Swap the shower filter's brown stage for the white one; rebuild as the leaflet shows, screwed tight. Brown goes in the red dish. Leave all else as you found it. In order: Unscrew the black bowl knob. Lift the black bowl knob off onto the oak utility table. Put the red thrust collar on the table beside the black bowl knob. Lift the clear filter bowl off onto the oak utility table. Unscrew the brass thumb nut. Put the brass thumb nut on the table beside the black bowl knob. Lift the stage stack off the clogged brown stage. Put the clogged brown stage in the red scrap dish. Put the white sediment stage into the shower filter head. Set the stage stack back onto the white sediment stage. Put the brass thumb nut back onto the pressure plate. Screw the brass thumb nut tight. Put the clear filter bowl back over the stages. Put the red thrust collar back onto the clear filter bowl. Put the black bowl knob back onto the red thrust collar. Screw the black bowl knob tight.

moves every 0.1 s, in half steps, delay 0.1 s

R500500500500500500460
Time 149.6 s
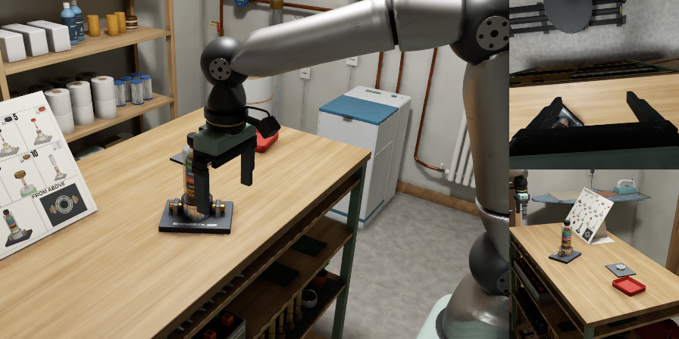C527 R489612437500600500443500418110e576534420

R498498510500502500460
R494498523500506500465
R491496537500514500500
R490494543500524500500
R487494544500532500500
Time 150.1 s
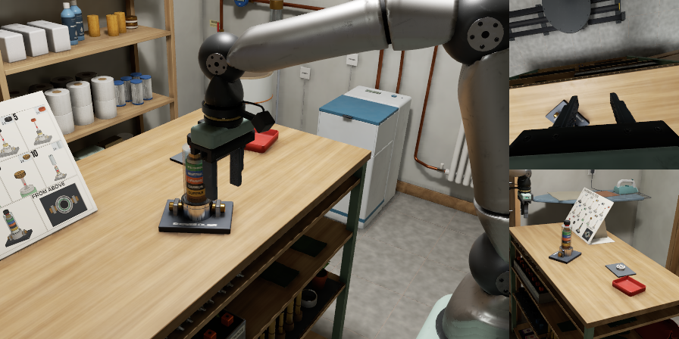C527 R488611443500600500437500423054e574535421

R488496540500536500500
R488496540500538500500
R491496539500536500500
R490496541500536500500
R490494541500536500500
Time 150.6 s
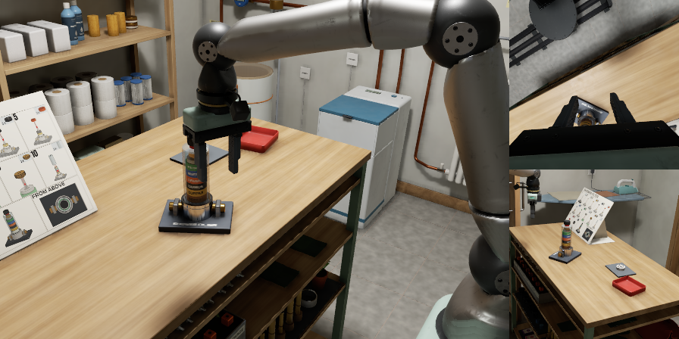C527 R485610454500600500414500448054e569537425

R488496540500536500500
R489496538502536500500
R491496539502538500500
R490494541500536500500
R488496540500536500500
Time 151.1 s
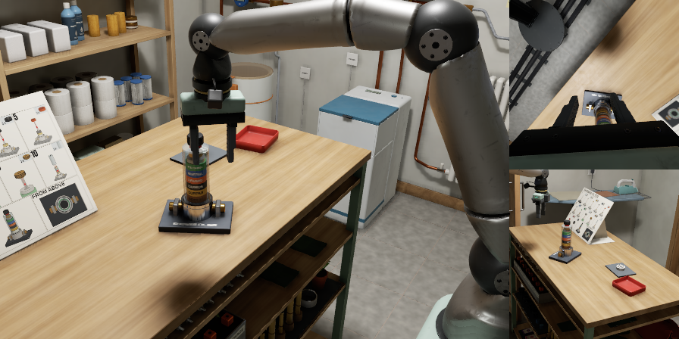C527 R482608466500600500402500482054e564539428

R488496540500536500500
R491496539500536500500
R490494541500536500500
R489496538500536500500
R489496538500536500500
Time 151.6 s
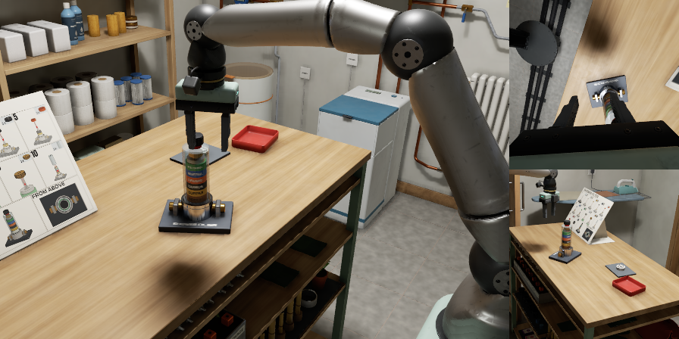C527 R479607477500600500401501517054e558544432

R491496539500536500500
R490496541502536500500
R488496540502536500500
R491496539500538500500
R490494541500536502500
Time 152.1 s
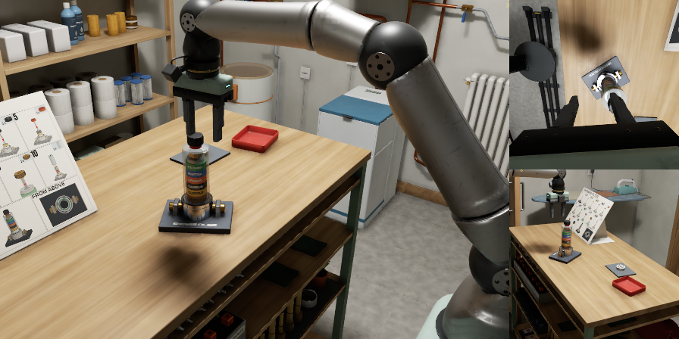C527 R475606488500600500414500550054e551549437

R488494540500536502500
R488496540500536500500
R490496543500534500500
R490496543500526500500
R491496539500514500500
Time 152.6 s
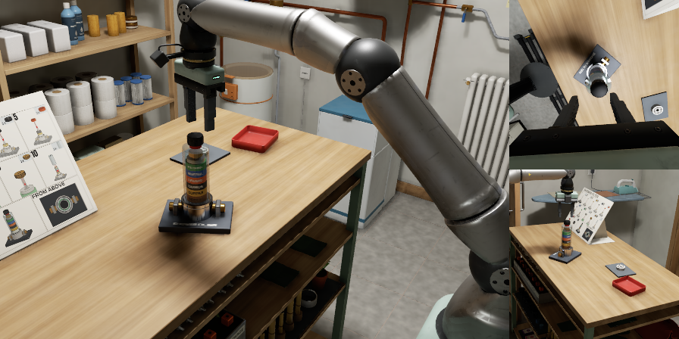C527 R472604499500600500435500576054e544557444

R492498527500506500500
hold
hold
hold
hold
R494520480
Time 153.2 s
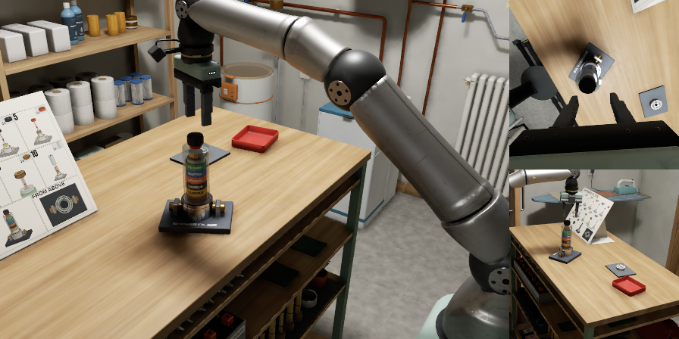C527 R471604504500600500439500579054e541563449

R490538465502500500500
R494540474
R499536494
R500526502
R500514500
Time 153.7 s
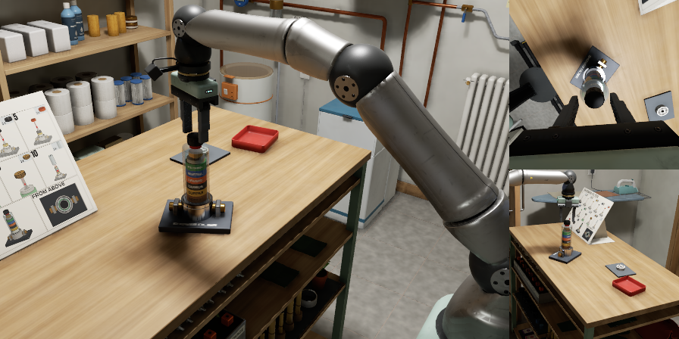C527 R470612499500600500439499579054e542559444

R500506500
hold
hold
hold
R500500500500500500460
R500500500500500500460
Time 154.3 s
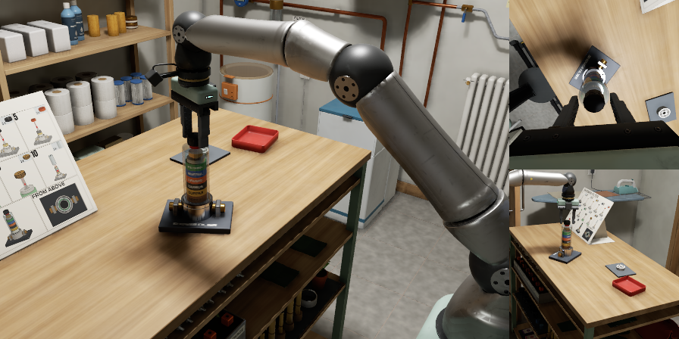C527 R470614499500600500439499579054e542559444

R500500500500500500460
R500500500500500500490
R500500500500496500490
R500500500500478500490
R500500500500452500500
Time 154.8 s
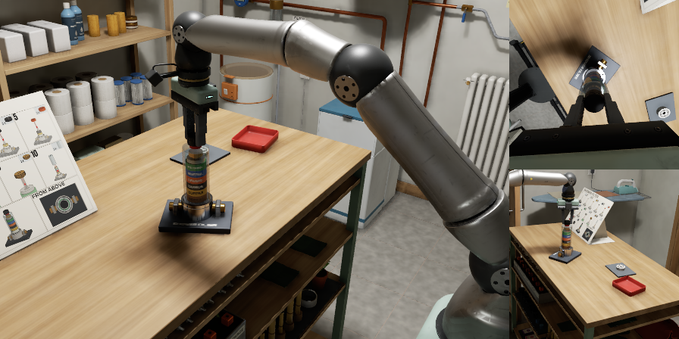C527 R470614499500600500438499578033e542559444

R500500500500422500500
R500500500500402498500
R500500500500394498500
R500500500500390500500
R500500500500390500500
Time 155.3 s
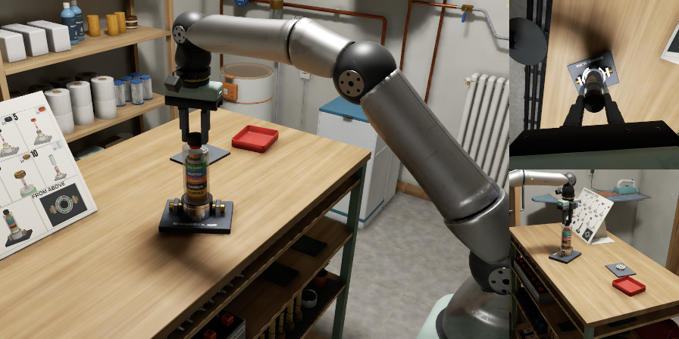C527 R470614499500600500401500515033e544558447

R500500500500392498500
R500500500500392498500
R500500500500390498500
R500500500500390498500
R500500500500392498500
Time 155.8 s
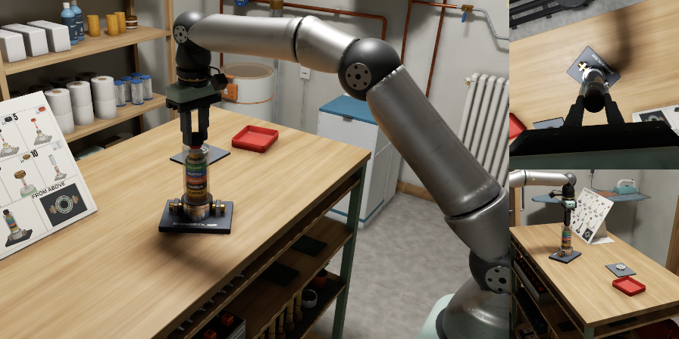C527 R470614499499600500438500421033e547558451

R500500500500392498500
R500500500500392498500
R500498500502390500500
R500498500502390500500
R500498500502392500500
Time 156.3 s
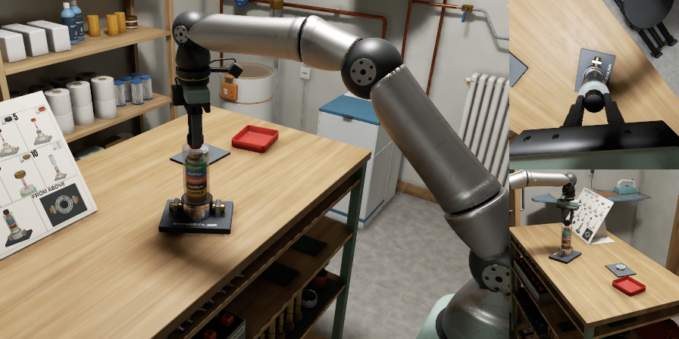C527 R470614499500600500537500407033e549559455

R500498500502392500500
R500498500502392500500
R500498500500390500500
R500498500500390500500
R500498500500396500500
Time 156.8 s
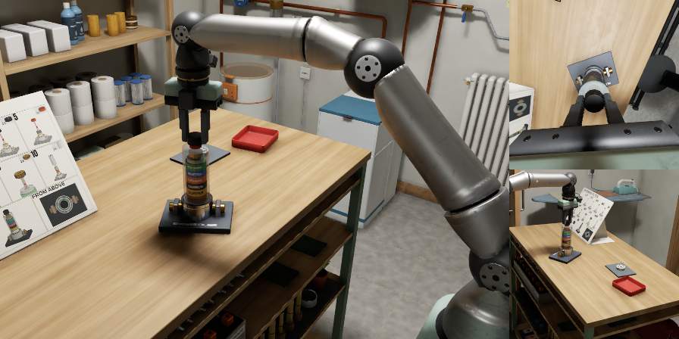C527 R470614499500600500599500486033e550560459

R500498500500416500500
R500500500500438500500
R500500500500466500500
hold
hold
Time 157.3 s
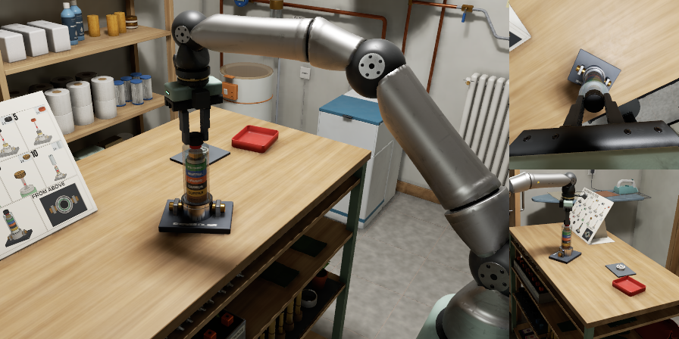C527 R470614499500600500585500552033e552561461

R500500500500524500514
R500500500500550500500
R500500500500578502500
R500500500500598500500
R500500498500606500500
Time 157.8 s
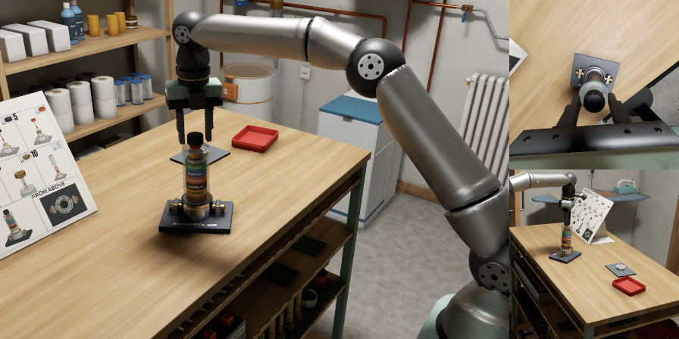C527 R470614499500600500598500519047e551560460

R498500500500608500500
R500498500500610500500
R500500500500610500500
R500500500500608500500
R500500500500608500500
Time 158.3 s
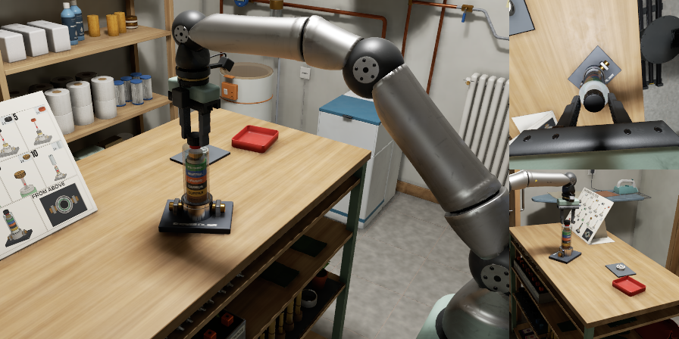C527 R470614499500600500566500425047e549559456

R500500500500610500500
R500500498500610500500
R500500500500608500500
R500500500500608500500
R500500500500608500500
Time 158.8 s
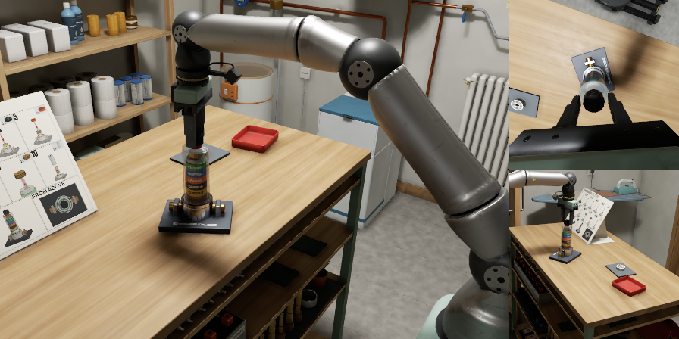C527 R470614499500600500468500405047e547558452

R500500500500608500500
R500500500500608500500
R500500500500610500500
R500500500500610500500
R500500500500608500500
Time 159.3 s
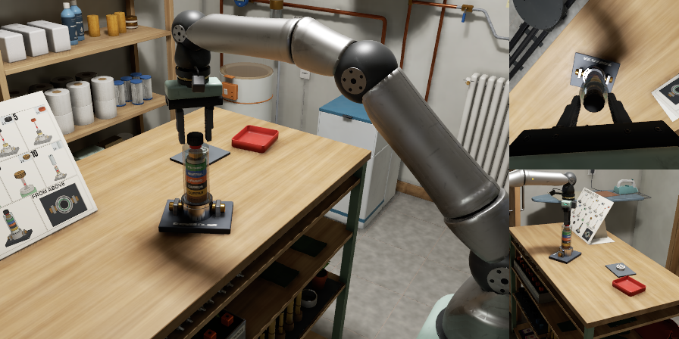C527 R470614499500600500402500480047e544559448

R500500500500608500500
R500502500500608502500
R500500500500608500500
R500498500500608500500
R498500501502610500500
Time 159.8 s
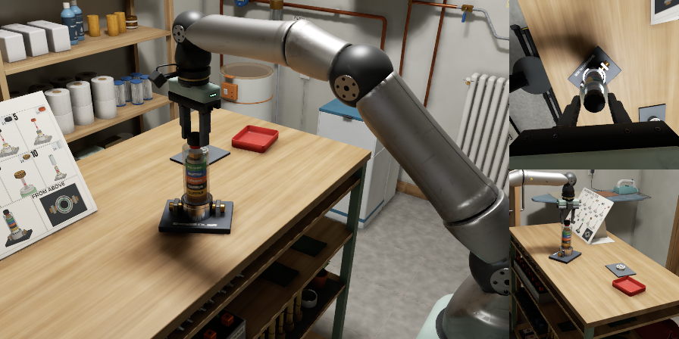C527 R470614499500600500433500574047e542559444

R502500500502606500500
R500500500500586500500
R500500500500558500460
R500500500500508500460
R500500500500462500467
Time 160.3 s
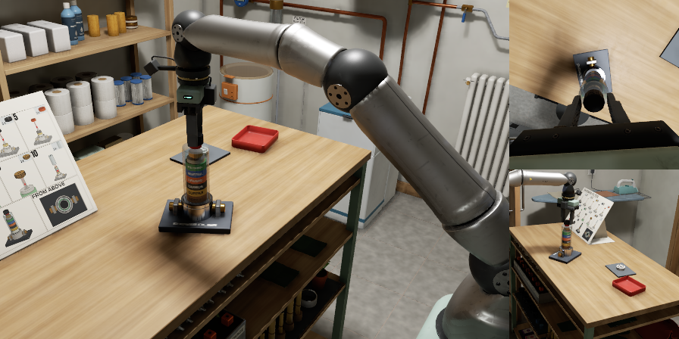C527 R470614499500600500513500599033e539560441

R500500500500424500500
R500500500500400500500
R500500500500392500500
R500500500500392500500
R500500500500392500500
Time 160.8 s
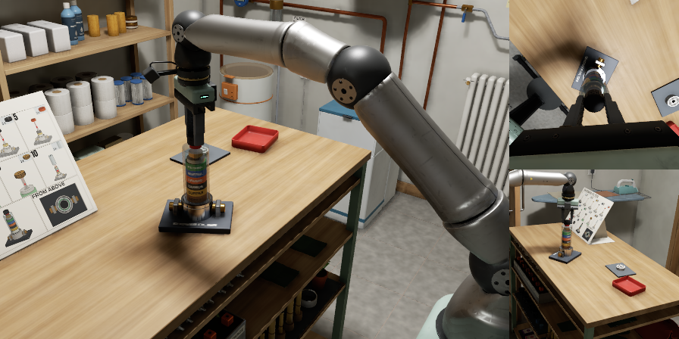C527 R470614499500600500444500583033e541559444

R500500500500390500500
R500500500500390500500
R500500500500392500500
R500500500500392500500
R500500500500392500500
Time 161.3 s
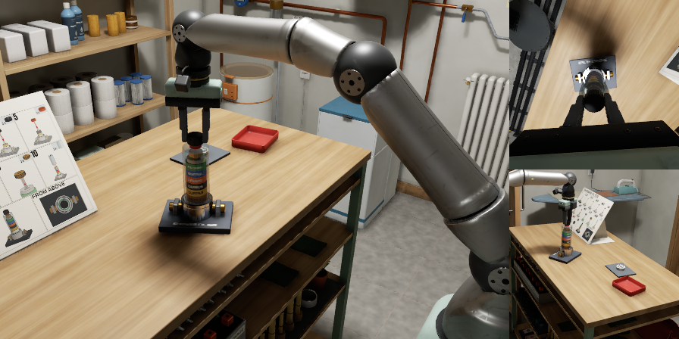C527 R470614499500600500400500494033e544559447

R500500500500390500500
R500500500500390500500
R500500500500392500500
R500500500500392500500
R500500500500390500500
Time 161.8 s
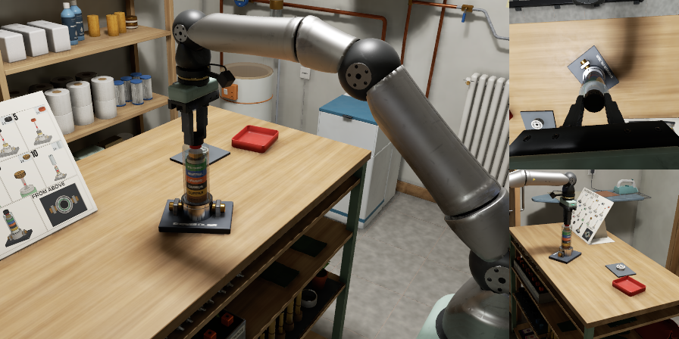C527 R470614499500600500456500410033e547558451

R500500500500390500500
R500500500500392500500
R500500500500392500500
R500500500500390500500
R500500500500392500500
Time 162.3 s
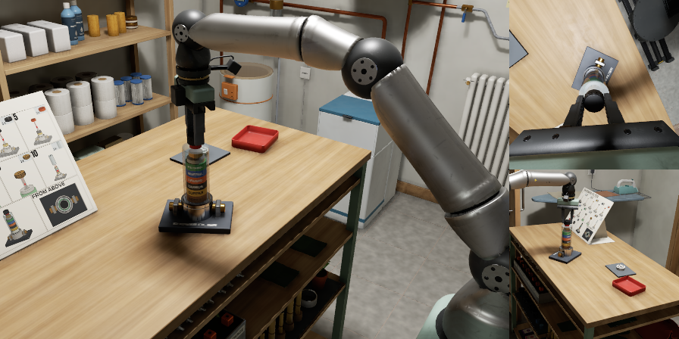C527 R470613499500600500555500417033e549559455

R500500500500392500500
R500500500500390500500
R500500500500390500500
R500500500500396500500
R500500500500416500500
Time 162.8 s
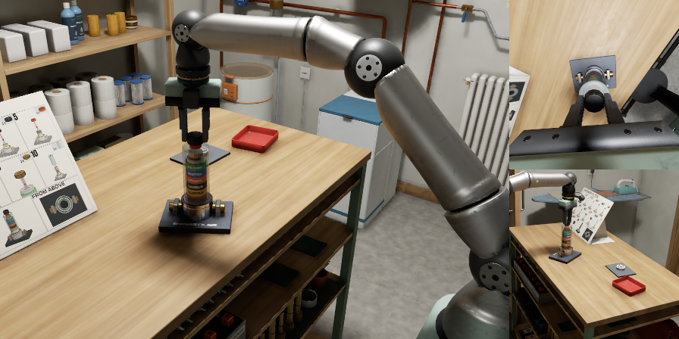C527 R470613499500600500600500507033e551560459

R500500500500438500500
R500500500500466500500
hold
hold
R500500500500524500513
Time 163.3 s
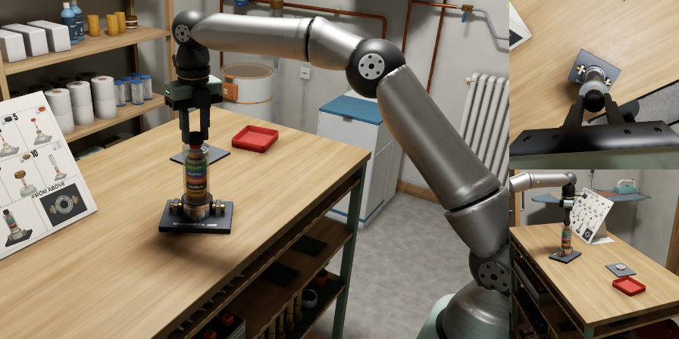C527 R470613499500600500585500553033e552561461

R500500500500550500500
R500500498500578500500
R500500498500598500500
R500500500500606500500
R500500500500610500500
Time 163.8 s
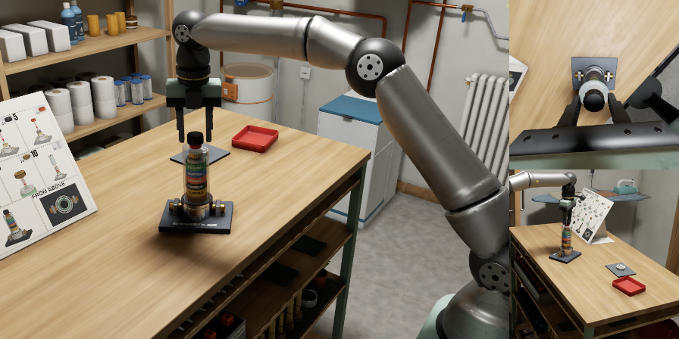C527 R470613499500600500600500500046e551560459

R500500500500610500500
R500500500500608500500
R500500502500608500500
R500500500500608500500
R500500500500608500500
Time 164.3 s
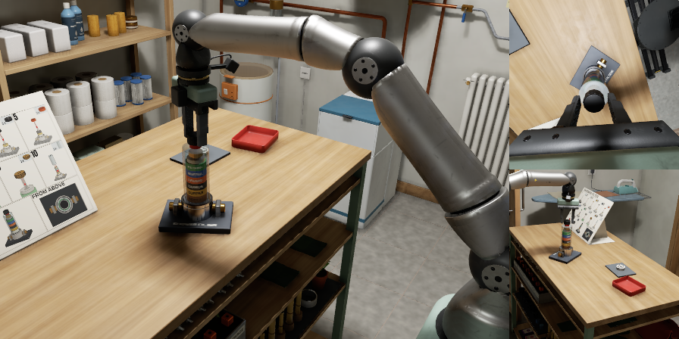C527 R470613499500600500550500413046e549559455

R500500500500608500500
R500500500500610500500
R500500500500610500500
R500500500500608500500
R500500500500608500500
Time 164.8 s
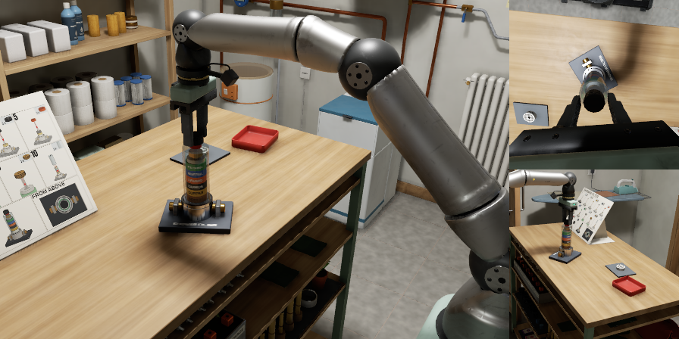C527 R470613499500600500449500414046e546558451

R500500500500608500500
R500500500500608500500
R500500500500610500500
R500500500500608500500
R500500500500608500500
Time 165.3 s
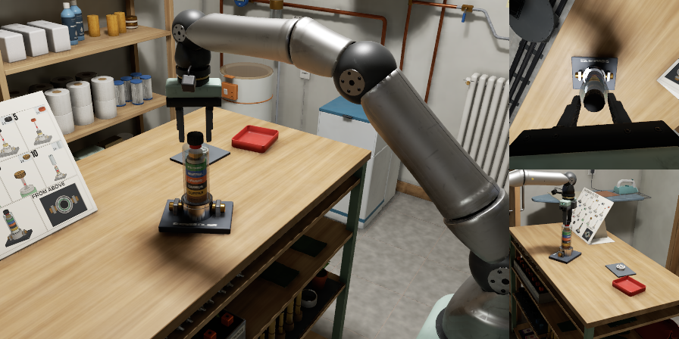C527 R470613499500600500400500501046e544559447

R500500500500608502500
R498500500500608502500
R500500500500610500500
R500500500500610500500
R500500500500604500500
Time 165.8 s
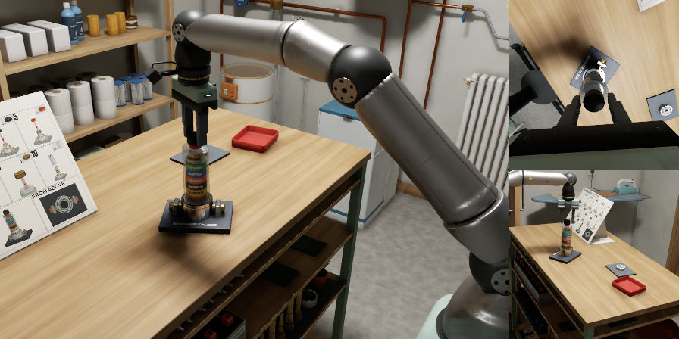C527 R470613499500600500451500587046e541560443

R500500500500584500500
R500500500500558500460
R500500498500510500460
R500500500500462500466
R500500500500424500500
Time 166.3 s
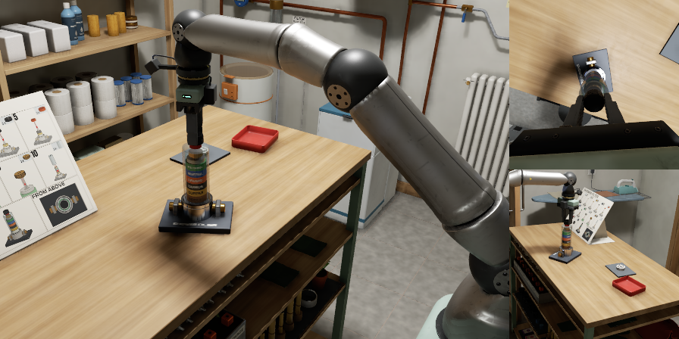C527 R470613499500600500510500599033e540560441

R500500500500400500500
R500500500500392500500
R500500500500392500500
R500500500500392500500
R500500500500390500500
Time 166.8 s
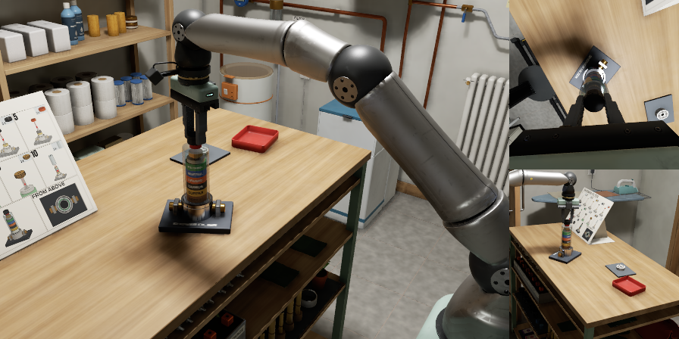C527 R470613499500600500428500570033e542559445

R500500500500390500500
R500500500500392500500
R500500500500392500500
R500500500500392500500
R500500500500392500500
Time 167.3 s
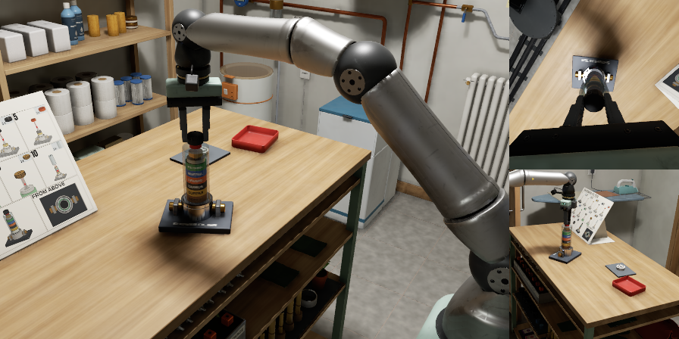C527 R470613499500600500404500473033e545559448

R500500500500390500500
R500500500500390500500
R500500500500392500500
R500500500500392500500
R500500500500390500500
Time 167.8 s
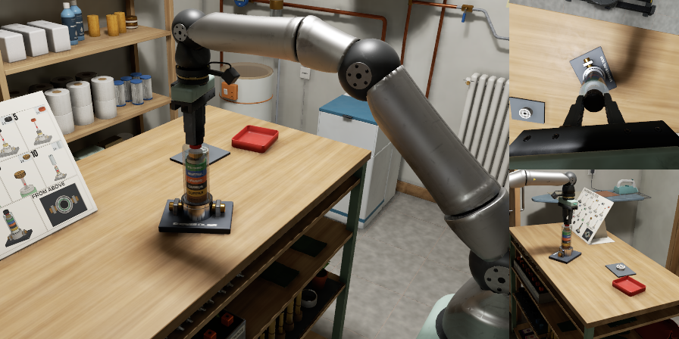C527 R470613499500600500475500403033e547559452

R500500500500390500500
R500500500500392500500
R500500500500392500500
R500500500500392500500
R500500500500392500500
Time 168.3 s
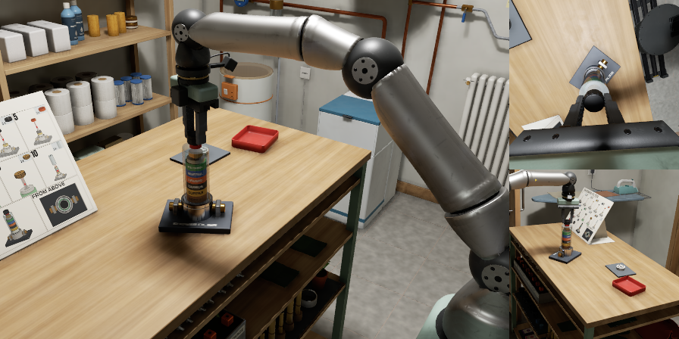C527 R470613499500600500572500430033e549559456

R500500500500390500500
R500500500500390500500
R500500500500396500500
R500500500500414500500
R500500500500438500500
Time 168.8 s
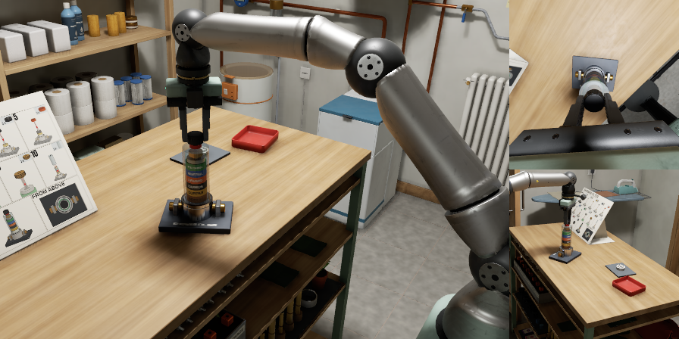C527 R470613499500600500597500526033e551560460

R500500500500468500500
R500500500500490500500
hold
hold
R500500500500524500513
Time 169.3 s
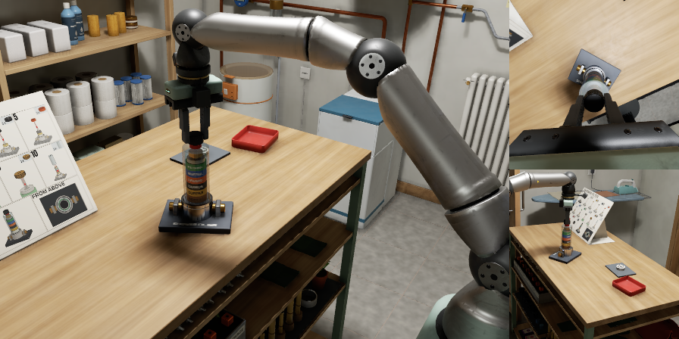C527 R470613499500600500585500553033e552560461

R500500500500550500500
R500500500500576500500
R500500498500598500500
R500500500500608500500
R500500500500610500500
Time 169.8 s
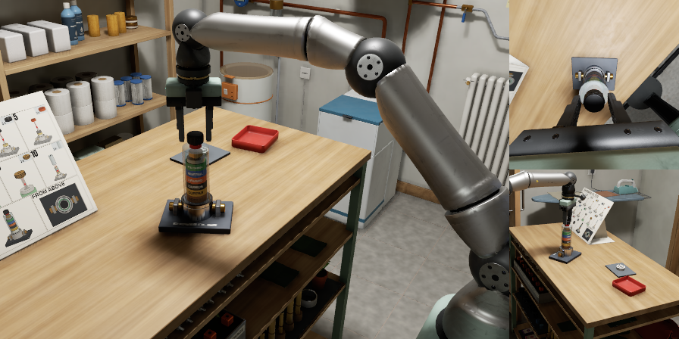C527 R470613499500600500600500500046e551560459

R500500500500608500500
R500500500500608500500
R500500500500610500500
R500500500500610500500
R500500500500608500500
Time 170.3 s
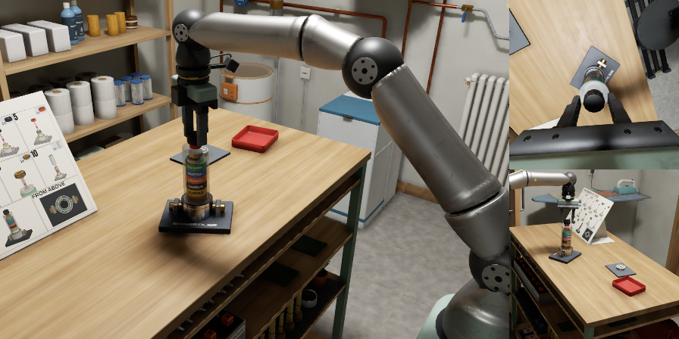C527 R470613499500600500549500413046e549559454

R500500500500608500500
R500500500500608500500
R500500500500608500500
R500500500500608500500
R500500500500608500500
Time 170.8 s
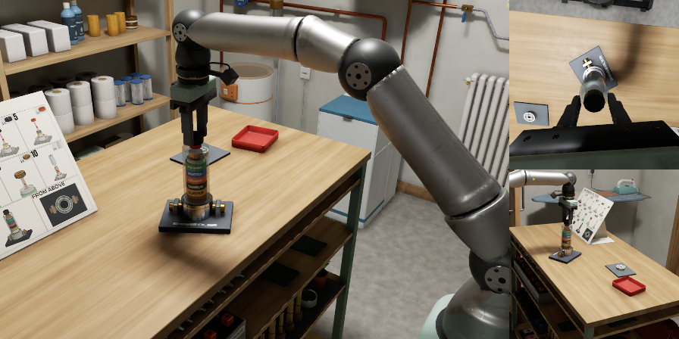C527 R470613499500600500450500414046e546558451

R500500500500608500500
R498500500500610500500
R500500500500610500500
R500502500500608500500
R500502500500608500500
